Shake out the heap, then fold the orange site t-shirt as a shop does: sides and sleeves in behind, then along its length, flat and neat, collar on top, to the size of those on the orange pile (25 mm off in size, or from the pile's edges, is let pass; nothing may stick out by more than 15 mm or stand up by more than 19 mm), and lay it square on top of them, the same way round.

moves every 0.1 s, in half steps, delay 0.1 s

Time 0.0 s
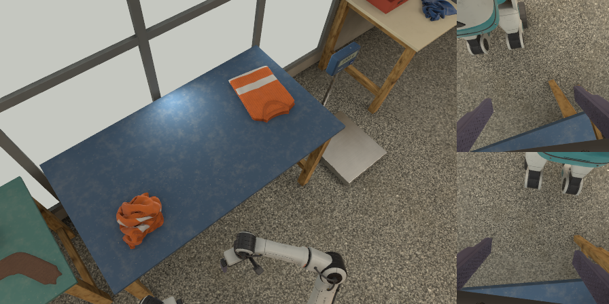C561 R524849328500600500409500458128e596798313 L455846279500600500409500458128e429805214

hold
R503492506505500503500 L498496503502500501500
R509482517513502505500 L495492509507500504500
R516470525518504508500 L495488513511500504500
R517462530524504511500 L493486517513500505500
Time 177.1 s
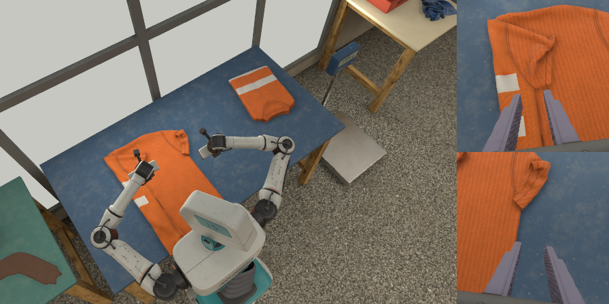C561 R484886471475591533580500560037e574843453 L412883434477591534582500557034e391844349

R487498539509500505500 L518498455487496490500e497486494
R486500538508500507500 L520500456487494490500e496480491
R483500534508500507500 L527502460486492488500e498476492
R481502533508500507503 L533506461483490486503e502474497
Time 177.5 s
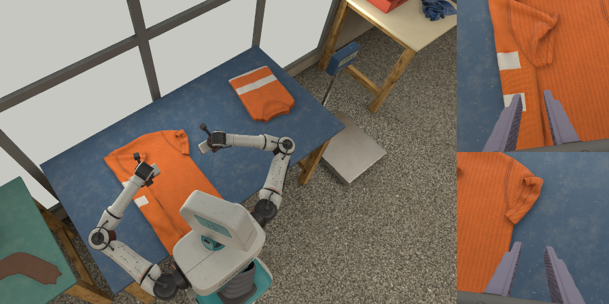C561 R482886479472588538580500560040e574844453 L416883424483596524579499561034e390840347

R479504529508500507500 L545506465484488484500e506468501
R477506528507500504500 L554508469485488482500e509476508
R476510526507500504500 L563510473485488482500
R473512524508500507500 L568512476484488484500
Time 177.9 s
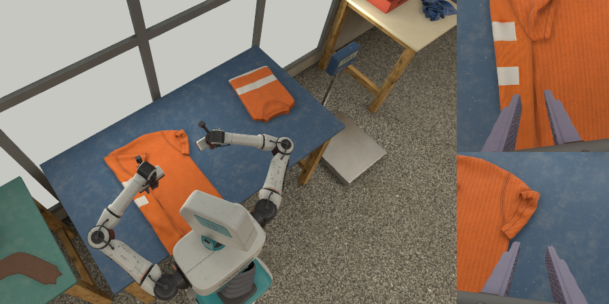C561 R477887485468585542580500560041e571845454 L427884417493599511573497568037e392836349

R473512524508500507500 L575512480484488484500e520492525
R474514522508500507503 L578514484485488482500e522490526
R472516521508500507500 L579514487485488482500e523502529
R470516520506500506500 L582516489485488482503e525510533
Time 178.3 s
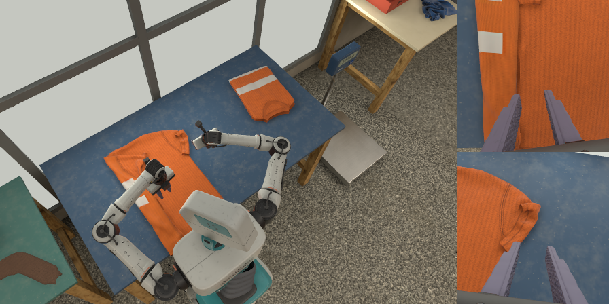C561 R471890491465581547580500560041e569847455 L443887413505600499566497575037e397835355

R471516518507500504500 L580516492485488482500
R474516518509500505500 L577516493485488482504
R475516516508500507500 L575516496486488483500
R477516517506500506500 L573514497487490486500
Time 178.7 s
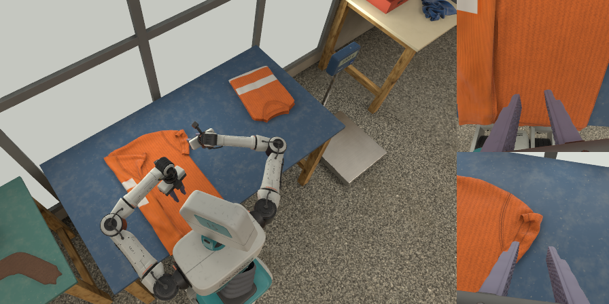C561 R465894495462577551580500560044e565850456 L461891411518598488559499581041e403839362

R477514517 L565514498489492487500
R480514516503500502500 L560516499492492489500
R481514514 L557518500494492490500
R481514513 L556520502495494493500
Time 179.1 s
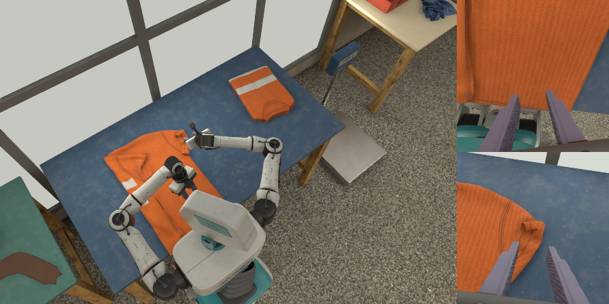C561 R460897498460575553580500560044e561851456 L475894410528595482553500585041e408843367

R482514511 L553520504497496494500
R482516511 L553522504497496494500
R484516512 L550522505497494494500
R485514510 L549522507498494495500
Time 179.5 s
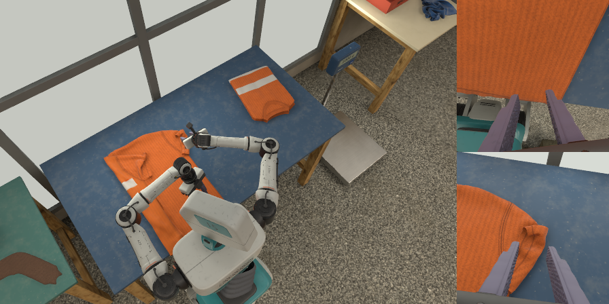C561 R456900501460575554580500560044e557853457 L487899411533592480550501587041e414846371

R486512508 L547522506498496495500
R486514508 L545522505498496495500
R486514508e486498501 L542522507498496495500
R487512507 L539522508498496495500
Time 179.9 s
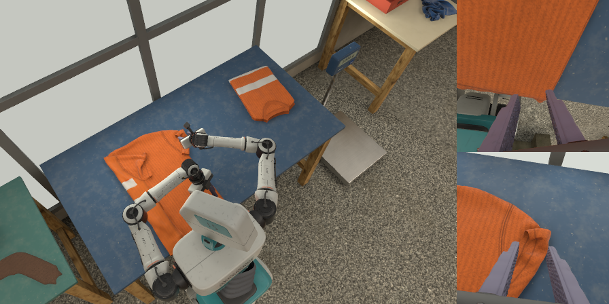C561 R453903503460575554580500560044e554854457 L497904412537591480547500588041e419850374

R488510505 L539520508498496495500
R490512506 L536518509498496495500
R490512506 L533518507497498496500
R491510504 L527516506497498496500
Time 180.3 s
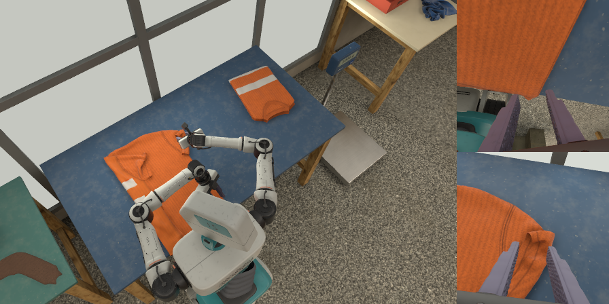C561 R450906505460574554580500560044e551854457 L506908414541589480545500589041e425853376

L516508504
hold
L500500500
hold
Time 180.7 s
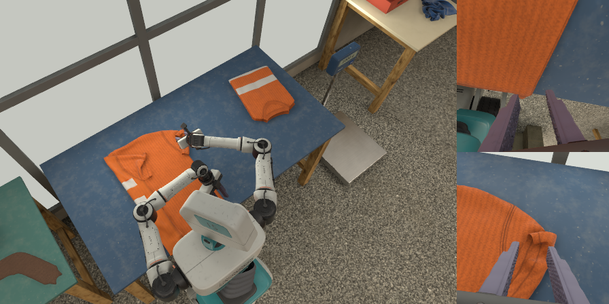C561 R450907505460574554580500560044e551855457 L509910415542588479544500590041e426854377

R499502502 L500502500
R492508509 L505506498
R485514519 L511514497
R479520525 L514520496
R475524527 L515522494
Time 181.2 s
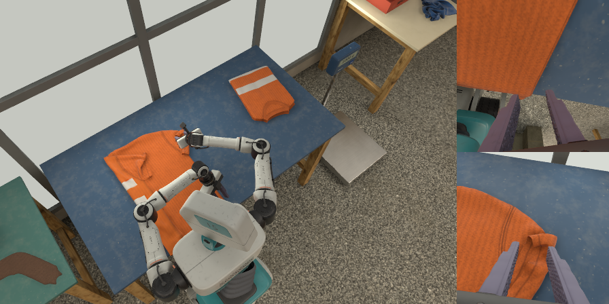C561 R447909508460574554580500560044e547856457 L510912414542588479544500590041e427856377

R474524529 L515522494
R474524529 L515520494502498501500
R476520526 L514518496
R481516521501500503500 L512516495
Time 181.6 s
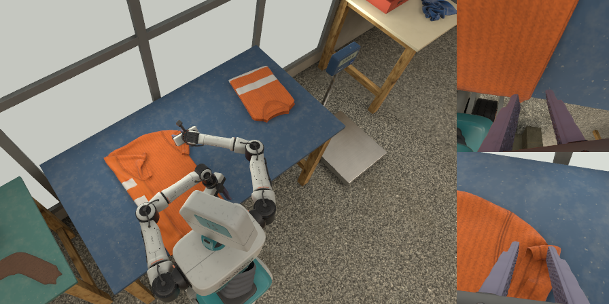C561 R442915514460575553580500560044e540859456 L513917413542589480544500590041e428858377

R490510513
L503504499
hold
L500500500
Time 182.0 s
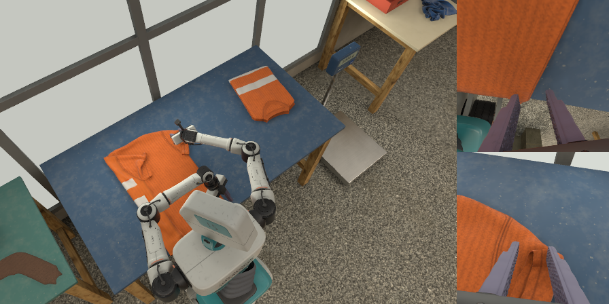C561 R440916516459574553580501560044e538860456 L515918413542588480543500590041e429858377

hold
hold
R500504500 L500502500
R500510500 L499506502
R500512500 L499508502
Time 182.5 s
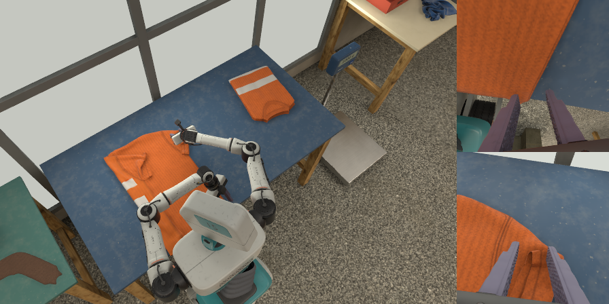C561 R440917516459574554580500560044e538860456 L514919413542588480543500590041e429859377

R500510500 L500506500
R500510500 L501506498
R500510500 L500506500
L500506500
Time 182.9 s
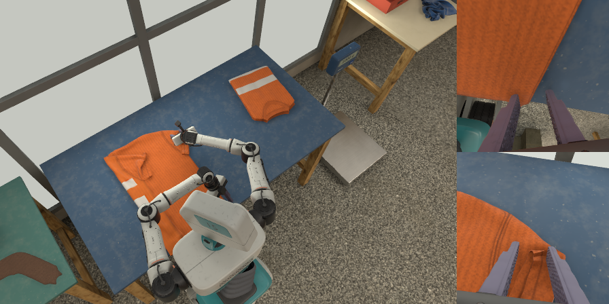C561 R440919516459574554580500560044e538861455 L515920413542588480543500590041e429859377

L500506500
L500506500
L499506502
L500506500
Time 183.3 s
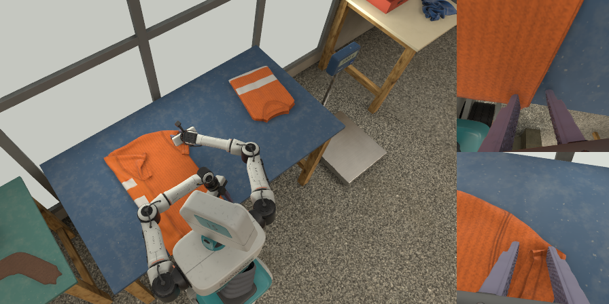C561 R440919516459574554580500560044e538861455 L515921413542588480543500590041e429860377

L500500500
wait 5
R500500500500500500492
hold
hold
hold
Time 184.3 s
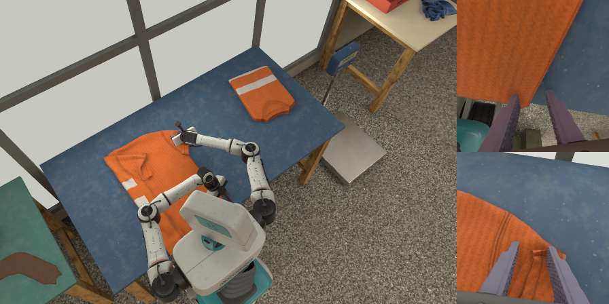C561 R440919516459574554580500560041e538861455 L515921413542588480543500590041e429860377

hold
hold
R500500500500500500493
hold
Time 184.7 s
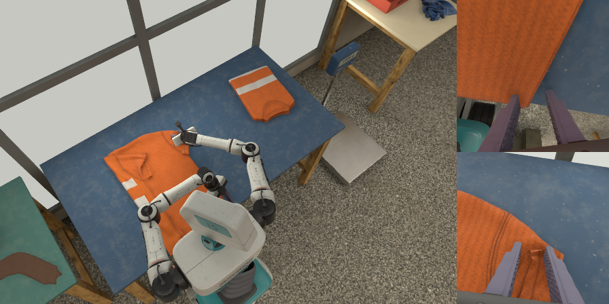C561 R440919516459574554580500560029e538861455 L515921413542588480543500590041e429860377

hold
hold
R500500500500500500493
hold
hold
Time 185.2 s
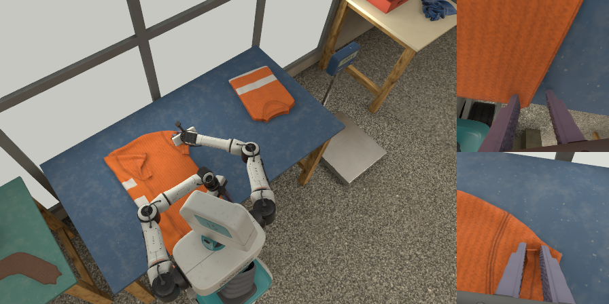C561 R440919516459574554580500560022e538861455 L515921413542588480543500590041e429860377

hold
R500502500500500500492
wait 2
R500500500
R500500500500500500495
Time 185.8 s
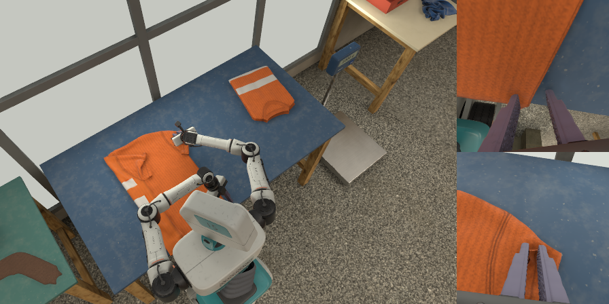C561 R440920516459574554580500560014e538861455 L515921413542588480543500590041e429860377

hold
R499500502500500500497
hold
R500502500500500500506
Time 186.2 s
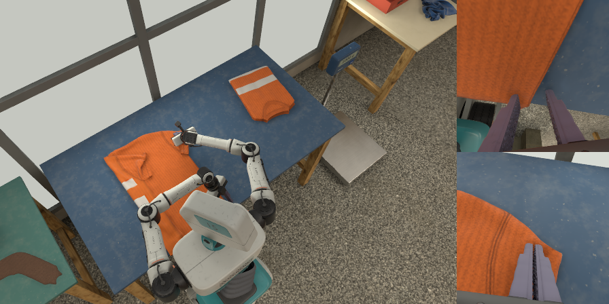C561 R440919516459574554580500560003e538861455 L515921413542588480543500590041e429860377

R500502500500500500495
hold
hold
hold
R500500500
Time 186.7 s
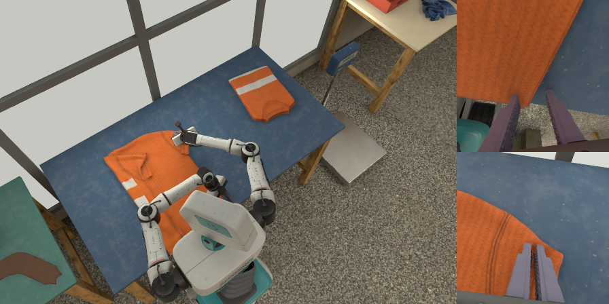C561 R440920516459574554580500560002e538861455 L515921413542588480543500590041e429860377

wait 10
L500502500
L500504500
hold
L500504500500500500493
hold
hold
hold
hold
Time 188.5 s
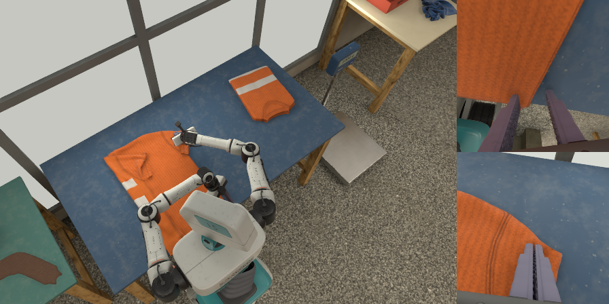C561 R440919516459574554580500560002e538861455 L515921413542588480543500590035e429860377

hold
L499504502500500500493
hold
L500504500500500500493
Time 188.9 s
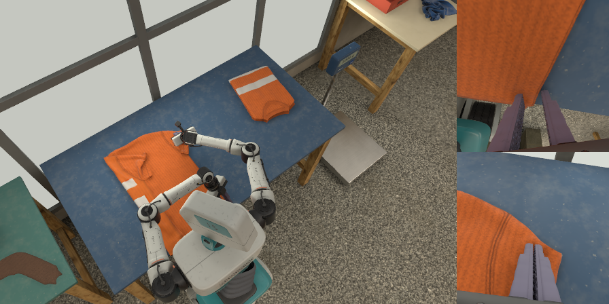C561 R440919516459574554580500560002e538861455 L514921413542588479543500590027e429860377

hold
hold
hold
hold
hold
L500502500
hold
L500504500
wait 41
L500504500502500501493
hold
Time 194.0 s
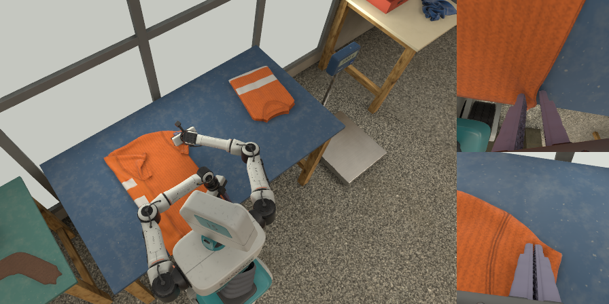C561 R440919516459574554580500560002e538861455 L514921413542588480543500590021e429860377

hold
hold
hold
hold
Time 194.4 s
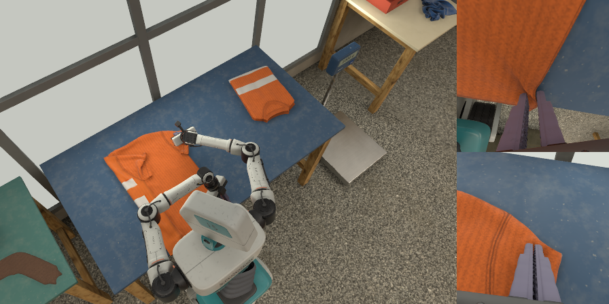C561 R440919516459574554580500560002e538861455 L514921413542589480543500590014e429859377

L500504500501500498494
hold
L499504502500500500500
hold
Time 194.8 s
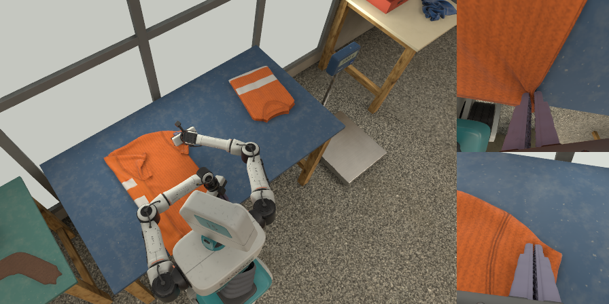C561 R440919516459574554580500560002e538861455 L514921413543588480543500590006e429860377

L500504500500500500495
hold
hold
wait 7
R503496502 L499500497502502501500
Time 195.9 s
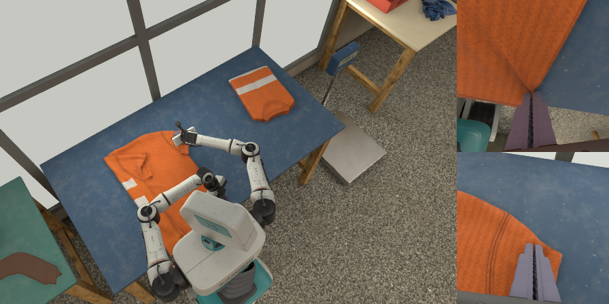C561 R440919516459574554580500560002e538861455 L514921413543588480543500590002e429860377

R508490502 L498498495
R510484503500498500500 L498494492502502501500
R509482505 L498490492
R509482505 L498490492502502501500
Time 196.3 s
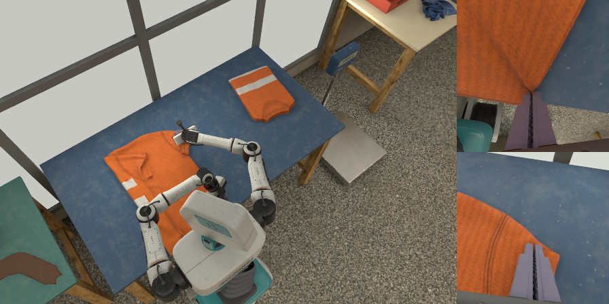C561 R442917517459574553580500561002e540860456 L514920411542589481545499589002e427859377

R510482503 L496490491502504501500
R511480504501498498500 L496490491
R510478503 L494488490500504500500
R508476502500498500500 L494488490502504501500
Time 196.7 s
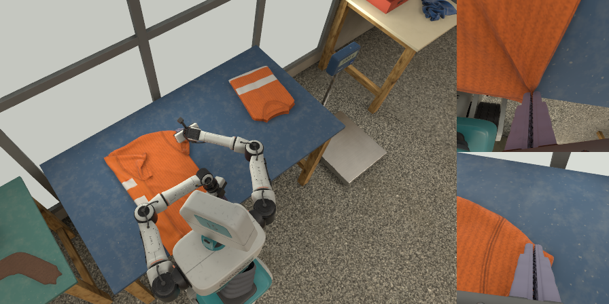C561 R444912518459574553579500561002e542858456 L513917409541589480547498588002e426857376

R508474502 L494488490502504501500
R505472503500498500500 L494488490503504499500
R502472501 L493486492503504499500
R503470499501498498500 L492486493503504499500
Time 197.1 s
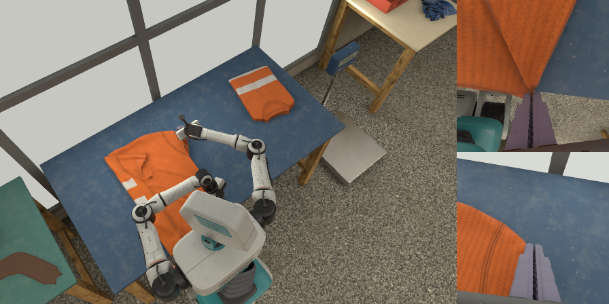C561 R445906518458574553578500562002e544856457 L511915407540590481550496587002e424855376

R504468497503498499500 L493486492503504502500
R504466497502498501500 L492486493503504502500
R502466497502498501500 L492486493504506500500
R502464497500498500500 L491488495503506499500
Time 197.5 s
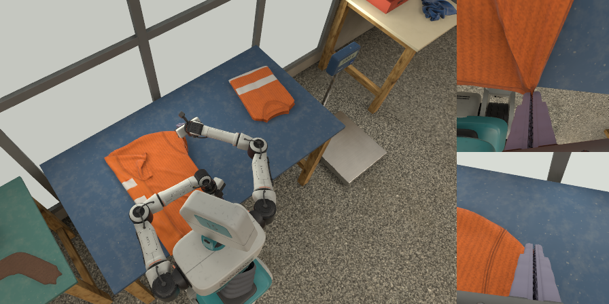C561 R446899518457573553577499564002e546853457 L510911406539591482553494585002e422853375

R503466495500496500500 L492488493503504499500
R502470492 L491488491504504500500
R498472492503498499500 L491488492503506502500
R488474489503498499500 L489488491502506501500
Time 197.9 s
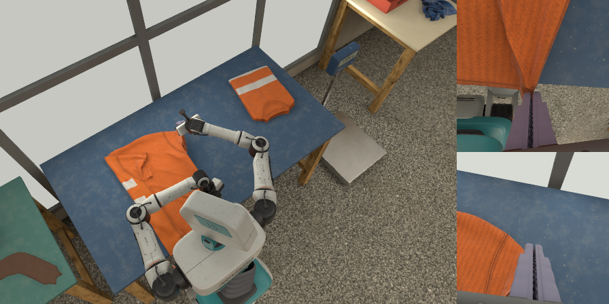C561 R446892516456573553576498565002e547850457 L508909404538591484556492582002e419852374

R477476480 L487490490503504499500
R468476475502498501500 L485490489504504500500
R463478472 L486490488504506500500
R461482471500496500500 L488492489503506502500
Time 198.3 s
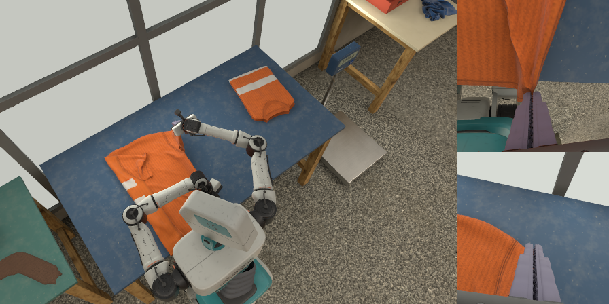C561 R440887511455572553575498566002e542848457 L505906402537592485559489580002e416850372

R460484473e471484495 L487494490502504501500
R462488474502498501500 L485496489503504499500
R465490473503498499500 L485496489503504499500
R468494475 L488496489504506500500
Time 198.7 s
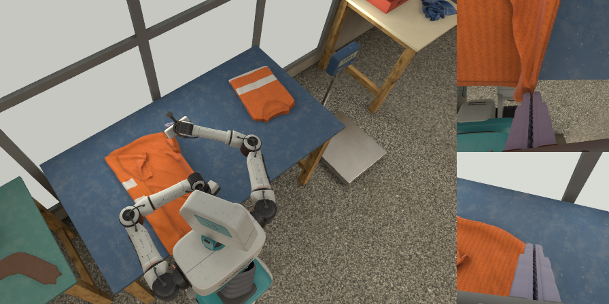C561 R431884505454572553574497568002e535846456 L502905399536592486561488578002e413849370

R469492478502498501500 L487496490
R472494477502496501500 L487498490502504501500
R473494478 L487498490502504501500
R472496480500498500500 L490498490502504501500
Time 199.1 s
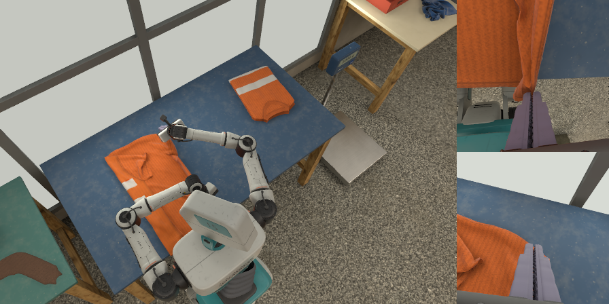C561 R425882500453571552572497569002e530845455 L499905397535593487564486576002e410849368

R472496480 L489498491503504499500
R474496481502498501500 L491500492503504499500
R478498483 L491500492
R479498484 L492500493502502501500
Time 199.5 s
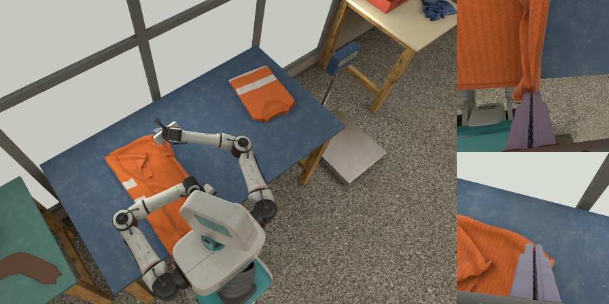C561 R419882496453571553572496570002e525845453 L497904396535593487566485574002e408849367

R483498486500498500500 L492500493502502501500
R489500491 L495500497502502501500
R497500498 L498500499
hold
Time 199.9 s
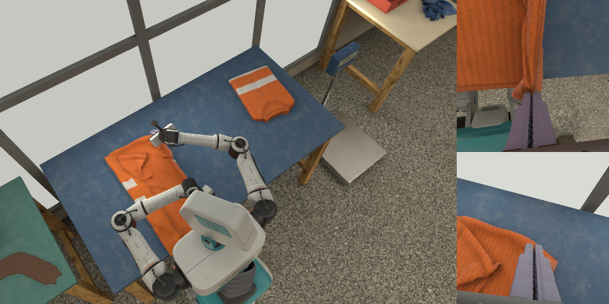C561 R417882494452571552571496570002e523844452 L495904395535593488567485573002e407849366

hold
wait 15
R491500492 L497500498
R481502485 L492500493503502499500
R476504482503498499500 L489500491503504499500
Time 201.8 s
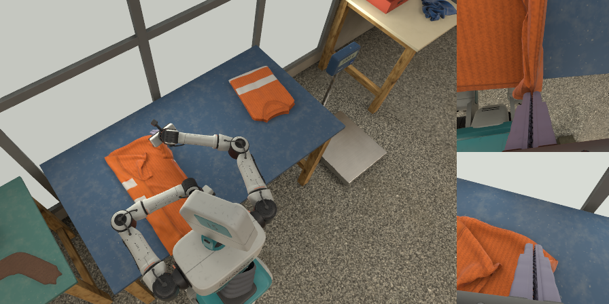C561 R415882493452571552571497570002e521844452 L495904394535593488567484573002e406849365

R474504481 L489502491503504499500
R472506480 L489502491502504501500
R472508477502498501500 L488502489502504501500
R470508476 L488504489502504501500
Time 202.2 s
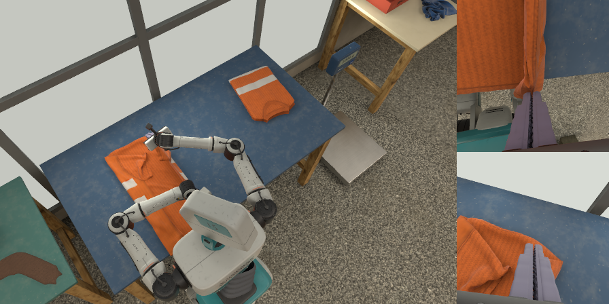C561 R409883489452570552570496571002e516845450 L492905392534593489569483570002e404849363

R469510478502498501500 L487504490503504499500
R468512475503498499500 L487504490504504500500
R468512475503496499500 L485504489504504500500
R468514475 L486506488504506500500
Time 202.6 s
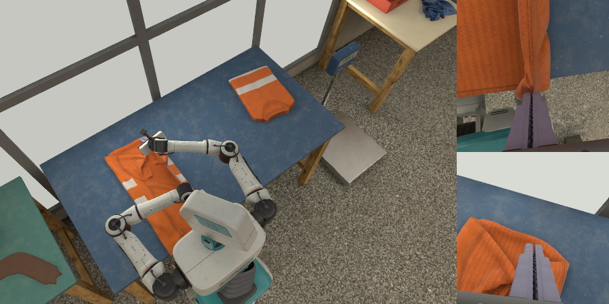C561 R403885483451569553569494572002e510846446 L490906390534594491571481568002e400849360

R468518475 L486508488502506501500
R466522474502498501500 L488510489502506501500
R466524474502496501500 L487512490504506500500
R468526475502496501500 L487512490504506500500
